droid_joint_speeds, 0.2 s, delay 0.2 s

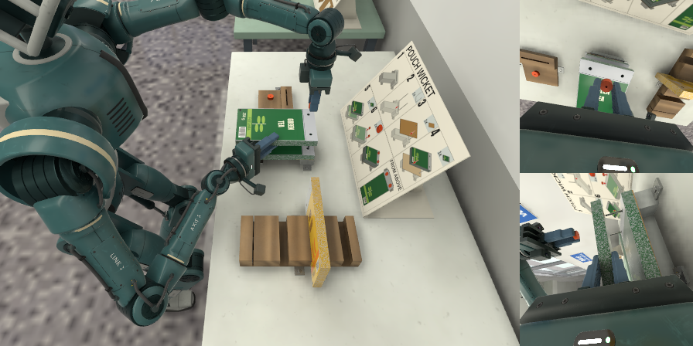R joints 12 30 -48 119 -30 -24 148, 469 -14 112, 82 57 -1, -1 0 -100, 20. L joints 102 3 -100 49 106 -90 35, 581 25 197, 0 -1 -100, -16 -99 1, 21. Torso joints 381. Base. Camera 340 -590 762, 9 59 -80, 99 -16 -1

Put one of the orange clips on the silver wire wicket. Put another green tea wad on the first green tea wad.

[0.12, 0.08, -0.15, -0.02, 0.14, -0.17, -0.18, 0.92, 0.00, 0.00, 0.00, 0.00, 0.00, 0.00, 0.00, 0.92, 0.001, 0.000, 0.000, 0.00]
